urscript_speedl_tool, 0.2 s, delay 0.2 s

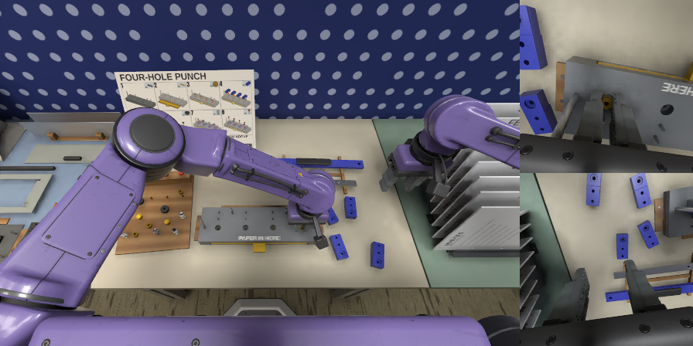R 323 502 291, 0 100 0, -100 0 -1, 46. L 119 668 250, 0 100 0, -100 0 0, 15. Base. Head 0 57. Camera 719, 0 84 54, 100 0 0

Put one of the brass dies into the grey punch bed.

speedl(in_tool([0.000, 0.000, 0.000, 0.00, 0.00, 0.00]), a=5) # right
rq_move(130) # right
speedl(in_tool([0.000, 0.000, 0.000, 0.00, 0.03, 0.00]), a=5) # left
rq_move(255) # left
set_base([0.000, 0.000, 0.00])
set_head([0.00, 0.00])
